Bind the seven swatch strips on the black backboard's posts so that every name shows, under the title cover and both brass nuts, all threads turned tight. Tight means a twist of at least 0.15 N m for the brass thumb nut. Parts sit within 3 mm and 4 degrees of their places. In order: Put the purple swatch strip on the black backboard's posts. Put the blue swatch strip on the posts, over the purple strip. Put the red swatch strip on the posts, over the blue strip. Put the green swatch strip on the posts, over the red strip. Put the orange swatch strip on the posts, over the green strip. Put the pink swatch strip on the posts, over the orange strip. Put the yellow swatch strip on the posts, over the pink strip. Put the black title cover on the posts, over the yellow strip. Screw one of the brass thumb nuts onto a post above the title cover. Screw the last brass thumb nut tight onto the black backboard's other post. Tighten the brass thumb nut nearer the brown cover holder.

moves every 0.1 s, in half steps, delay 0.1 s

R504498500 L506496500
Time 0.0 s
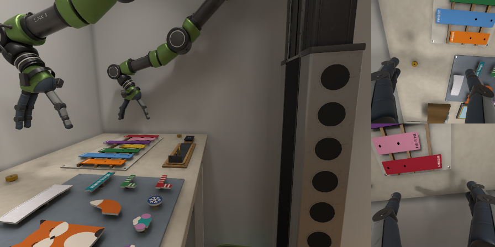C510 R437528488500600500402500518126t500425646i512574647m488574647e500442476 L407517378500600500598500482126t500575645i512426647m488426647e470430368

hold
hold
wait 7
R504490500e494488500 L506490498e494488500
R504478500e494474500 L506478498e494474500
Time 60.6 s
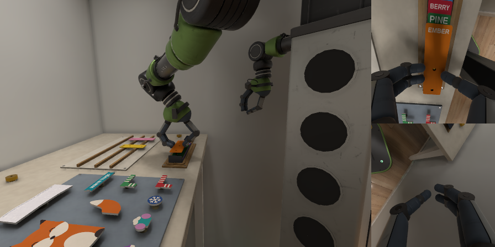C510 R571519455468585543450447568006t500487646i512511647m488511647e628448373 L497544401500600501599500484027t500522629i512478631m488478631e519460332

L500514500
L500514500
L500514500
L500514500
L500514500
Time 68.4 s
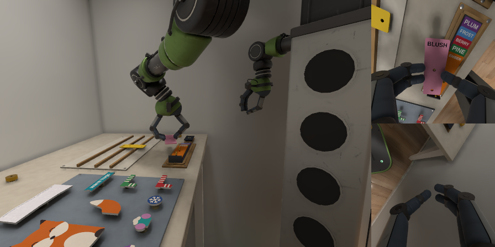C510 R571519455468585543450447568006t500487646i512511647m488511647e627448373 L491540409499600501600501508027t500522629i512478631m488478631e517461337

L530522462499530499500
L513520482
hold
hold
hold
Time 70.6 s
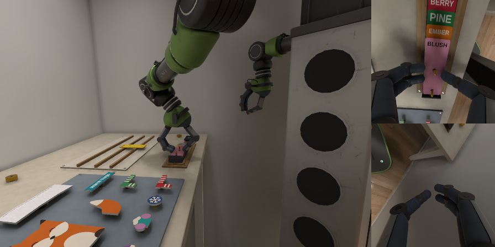C510 R571519455468585543450447568006t500487646i512511647m488511647e628448373 L497548401500600500599500485027t500522629i512478631m488478631e518460334

hold
Lt500497498i500503499m500503499
Lt500501500i500501500m500501500
Lt500502500i500498500m500498500
Lt500503500i500497500m500497500
Lt500504500i500495500m500495500
Lt500507500i500493500m500493500
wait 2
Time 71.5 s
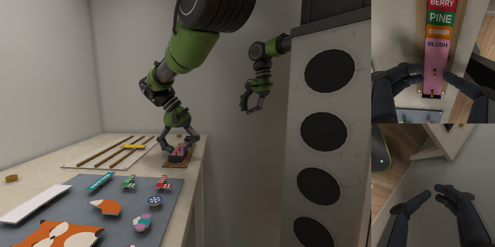C510 R571519455468585543450447568006t500487646i512511647m488511647e628448373 L497548401500600500599500485036t500527629i512474631m488474631e518461334

hold
hold
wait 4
L500488500
L500468500
L489454506499488499500
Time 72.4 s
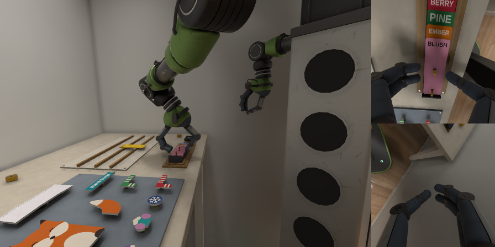C510 R571519455468585543450447568006t500487646i512511647m488511647e628448373 L497547401500600500599500485044t500531629i512470631m488470631e518460334

L467452518500466500500
L442464533500440500500
L423480546500420500500
L410492553500408500500
L406500555500404500500
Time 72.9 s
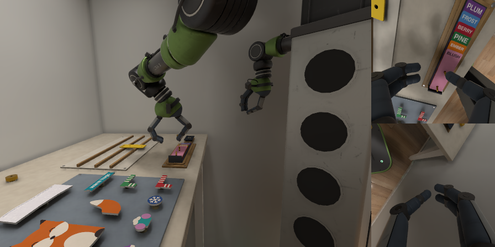C510 R571519455468585543450447568006t500487646i512511647m488511647e628448373 L486540408500600500597500524044t500531629i512470631m488470631e519461337

L405502556500402500500
L404504553500402500500
L403502555500400500500
L405502556500400500500
L405508556500404503500
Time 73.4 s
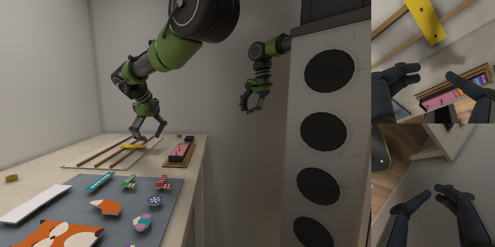C510 R570519455468585543450447568006t500487646i512511647m488511647e627448373 L469541418501600499566500575044t500531629i512470631m488470631e515462344

L402516559500410503500
L411524552500426503500
L434526539501452501500
L457524523501474501500
L475520512501488501500
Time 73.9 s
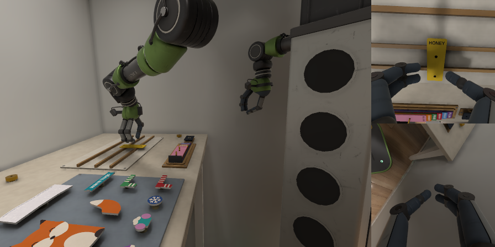C510 R570519455469585543450447568006t500487646i512511647m488511647e628448373 L452545428501600499520500598044t500531629i512470631m488470631e507462352

L486512506
L494508503
hold
hold
hold
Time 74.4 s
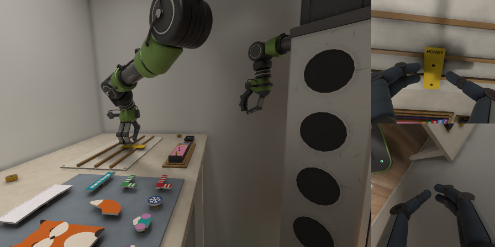C510 R570519455469585543450447568006t500487646i512511647m488511647e628448373 L449547430501600500516500599044t500531629i512470631m488470631e504462355

L500508500
L500516500t500496500i500505499m500505499
L500522500t500495500
L500520500t500495500i500505500m500505500
L501516499t500495500i500505500m500505500
Lt500495500i500505500m500505500
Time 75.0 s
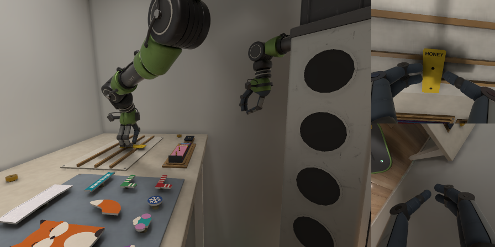C510 R570519455469585543450447568006t500487646i512511647m488511647e628448373 L449550430501600500516500599035t500526629i512475630m488475630e503462356

Lt500495500i500499500m500505500
L501502499t500499499i500501499m500501499
Lt500497498i500503499m500502499
Li500503499
L501500499i500503500m500503500
L501496499m500503499
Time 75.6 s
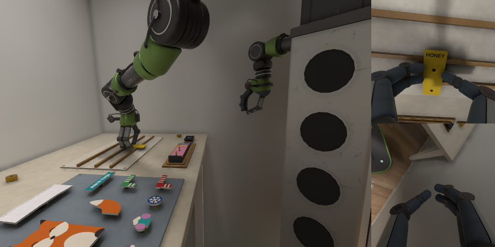C510 R570519455468585543450447568006t500487646i512511647m488511647e627448373 L449551430500600500516500599029t500523628i512477630m488477630e502462356

L503480497t500498500
L504462496500502500500i500503499
L512444492500510500500t500496499m500503500
L526438483500524500500m500503499
L550450470500546500500t500495498i500504499m500504499
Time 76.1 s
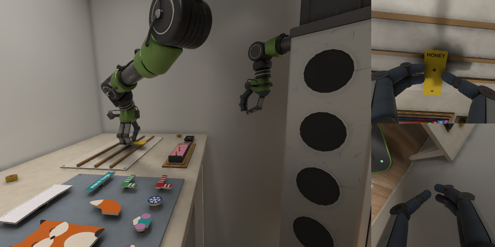C510 R570519455469585543450447568006t500487646i512511647m488511647e627448373 L450546429500600500518500598027t500522629i512478630m488478630e504462355

L573468456500566500500t500494497i500505498
L587484447500580500500t500493497m500505498
L595494444500588500500
L597498442500590500500
L597498442500590497500
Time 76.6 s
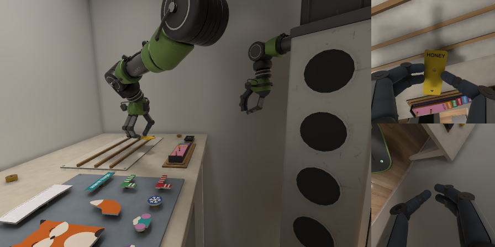C510 R570519455469585543450447568006t500487646i512511647m488511647e628448373 L463540421499600500557500582027t500522629i512478630m488478630e511462347

L597498442500590497500
L598498441500590497500
L598500441499590499500
L595500441499590499500
L588502446499584499500
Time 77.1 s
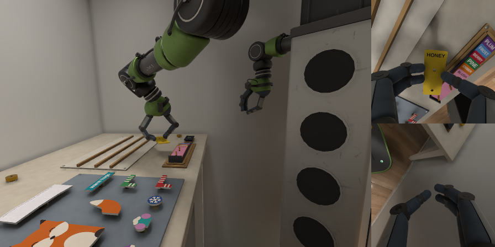C510 R570519455469585543450447568006t500487646i512511647m488511647e628448373 L482539410500600500594500533027t500522629i512478630m488478630e518461339

L580506452500574497500
L558514464500554497500
L534522477499534499500
hold
L507512495
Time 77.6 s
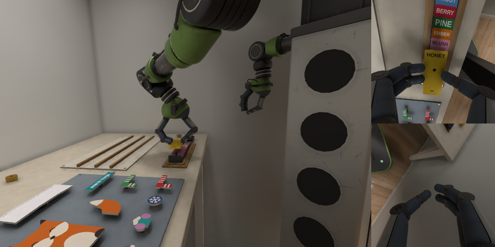C510 R571519455468585543450447568006t500487646i512511647m488511647e628448373 L497541401500600500599500487027t500522629i512478630m488478630e519460332

hold
hold
hold
hold
L499500501501500499500
L500502503501500496500
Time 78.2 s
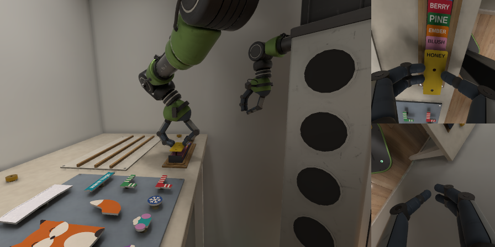C510 R571519455468585543450447568006t500487646i512511647m488511647e627448373 L497543401500600499599500484027t500522629i512478630m488478630e519460332

L500504503
L500508503
L500512500
L500514500
L500514500
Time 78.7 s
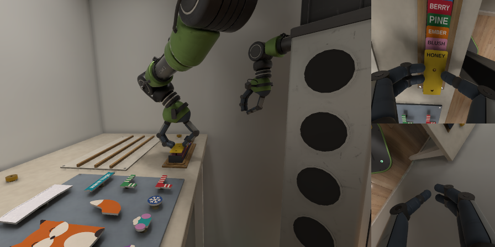C510 R571519455468585543450447568006t500487646i512511647m488511647e628448373 L497544401502600500599498484027t500522629i512478630m488478630e519460333

L500514500
L500514500
L500514500
hold
hold
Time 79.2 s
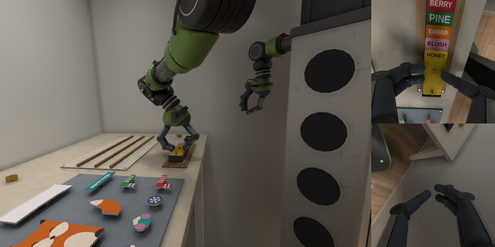C510 R571519455468585543450447568006t500487646i512511647m488511647e628448373 L497547401502600500599498484027t500522629i512478630m488478630e518461334

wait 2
Lt500496498i500503499m500502499
Lt500501500i500501500m500501500
Lt500502500i500498500m500498500
Lt500503500i500497500m500497500
Lt500504500i500495500m500495500
Lt500507500i500493500m500494500
Li500495500m500495500
